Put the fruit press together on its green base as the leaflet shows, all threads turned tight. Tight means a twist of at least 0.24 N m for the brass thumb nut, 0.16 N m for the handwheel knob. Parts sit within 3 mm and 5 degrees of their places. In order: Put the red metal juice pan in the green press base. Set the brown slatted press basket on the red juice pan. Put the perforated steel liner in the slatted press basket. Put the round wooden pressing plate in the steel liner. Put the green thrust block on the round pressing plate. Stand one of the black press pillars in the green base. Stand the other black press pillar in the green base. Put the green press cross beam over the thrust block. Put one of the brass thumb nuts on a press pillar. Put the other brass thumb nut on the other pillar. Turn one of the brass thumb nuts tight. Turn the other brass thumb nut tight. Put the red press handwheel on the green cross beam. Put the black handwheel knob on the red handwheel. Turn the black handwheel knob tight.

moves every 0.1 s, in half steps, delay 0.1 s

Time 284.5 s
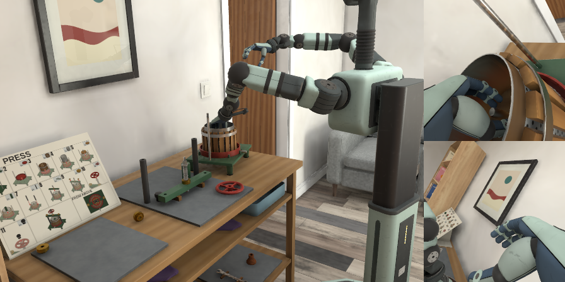C517 R544542691454574452419443490060t512503605i517575605m504575606r490576602e657530706 L503624675499600504562504421028t512481604i520441605m505440605r492466553e524545592

hold
L502462498500506500500e500494490
L503424494500510500500t500502500i500498500m500498500
L505402485500512500500t500505500i500494500m500494500
L510398471500512500500t500509500i500491500m500491500
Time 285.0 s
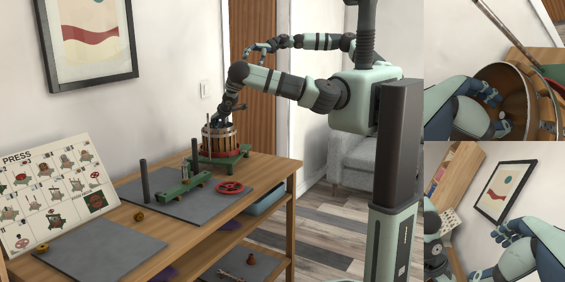C517 R543542692454574452419443490060t512503605i517575605m504575606r490576602e657530706 L503617675499600504559504419029t512481604i520440605m505440605r492466555e524542589

L515402454500512500500t500509500i500491500m500491500
L518410438498512500500
L512424425498512500500
L504436415498514500500
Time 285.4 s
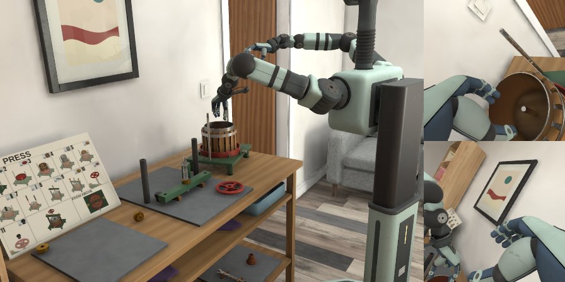C517 R544542691454574452419443490060t512503605i517575605m504575606r490576602e657530706 L505596665499600504551504414048t512491604i520430605m505430605r492466555e527535575

L491452407496518499500
L477466404496524499500
L465480408496528499500e503546440
L456490410496530501500
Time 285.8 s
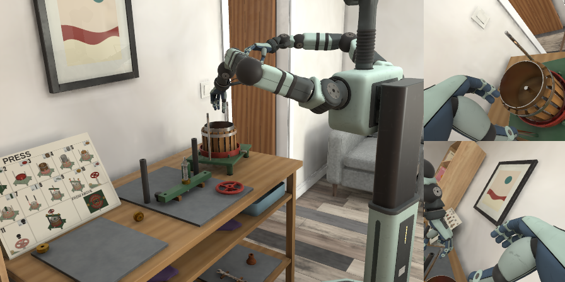C517 R544542691454574452419443489060t512503605i517575605m504575606r490576602e656530706 L504586646500600504538503408050t512492604i520430605m505429605r492466555e529540557

L447500415496532501500
L442508420496532501500
L435522427496530499500
L430534438496526499500
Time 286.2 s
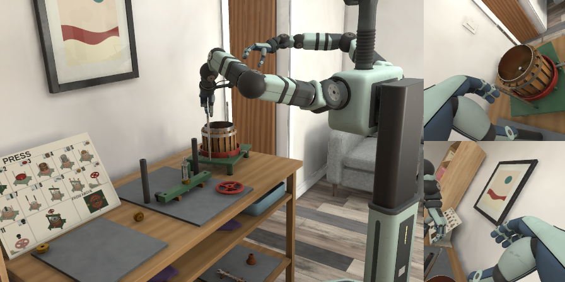C517 R543542691454574452419443490060t512503605i517575605m504575606r490576602e656530706 L492586628500600502516502401050t512492604i520430605m505429605r492466555e529547549

L431548456496520501500
L435558476498512502500
L441570487498510502500
L449582492500510502500
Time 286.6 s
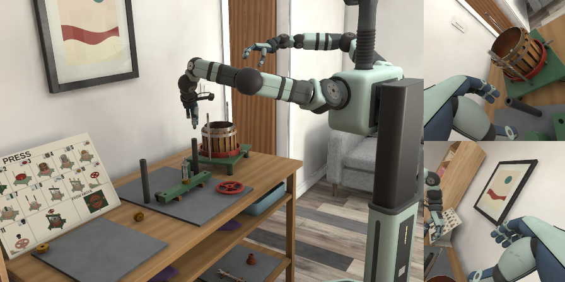C517 R543542691454574452419443490060t512503605i517575605m504575606r490576602e657530706 L477595618501600501501501400050t512492604i520430605m505429605r492466555e527545555

L462592495500510502500
L476598496500510502500
L488594498500510502500
L498578498500510502500
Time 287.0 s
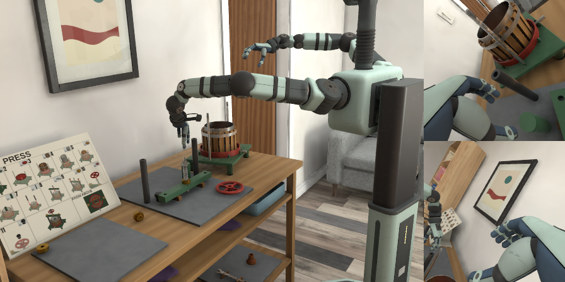C517 R543542691454574452419443490060t512503605i517575605m504575606r490576602e657530706 L467615617501600500493500400050t512492604i520430605m505429605r492466555e523551565

L504546499
hold
hold
L504496499500500500500
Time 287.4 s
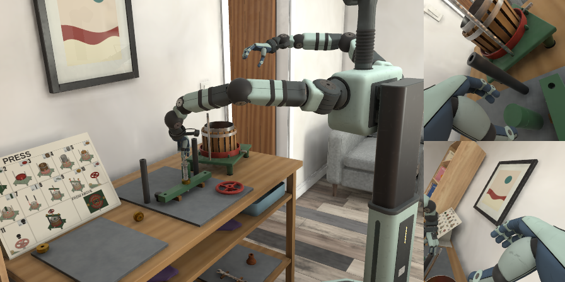C517 R543542691454574452419443490060t512503605i517575605m504575606r490576602e657530706 L466626617500600500489500401050t512492604i520430605m505429605r492466555e522556567

L504498499
hold
L504502499
L504518499
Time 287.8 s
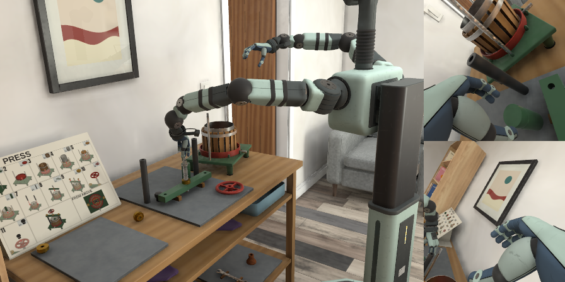C517 R543542691454574452419443490060t512503605i517575605m504575606r490576602e657530706 L466626617500600500488500401050t512492604i520430605m505429605r492466555e522556567

L506536499
L504544499
L504542499
L504524499
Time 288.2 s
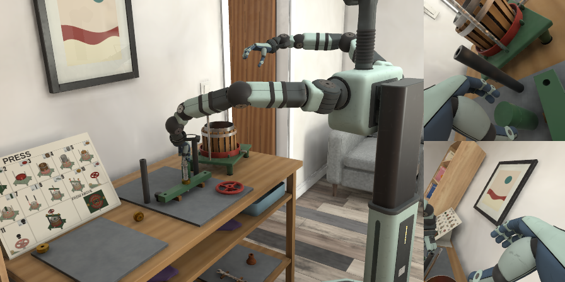C517 R544542691454574452419443490060t512503605i517575605m504575606r490576602e657530706 L466633617500600500488500401050t512492604i520430605m505429605r492466555e521559568

hold
hold
Lt500497500i500502500m500502500
Lt500494500i500505500m500505500
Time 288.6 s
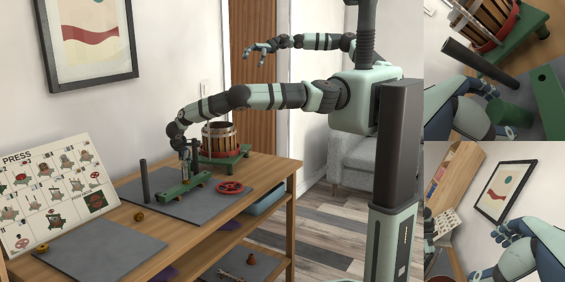C517 R543542691454574452419443490060t512503605i517575605m504575606r490576602e657530706 L466636617500600500488500401050t512492604i520430605m505429605r492466555e521561568

hold
Lt500495500i500505500m500505500
Lt500496500i500505500m500505500
Lt500496500i500505500m500505500
